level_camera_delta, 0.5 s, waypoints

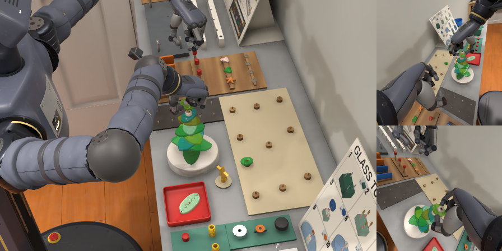R -77 1004 1099, -4 100 6, 82 0 57, 14, tips 19 26 107, 17 65 108, 6 45 63, -10 43 56, -22 42 51. L -86 955 1283, -21 94 -27, -79 1 62, 15, tips 17 -26 106, 17 -68 108, 6 -44 74, -10 -41 66, -21 -39 59. Camera 2012, -5 69 72, 100 8 0

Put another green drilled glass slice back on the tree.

R500508500500500500486t500508497i502490496m500500501r500500500l501499501 L500500500500500500501t500501501i500500500m500500500r500500501l500500501
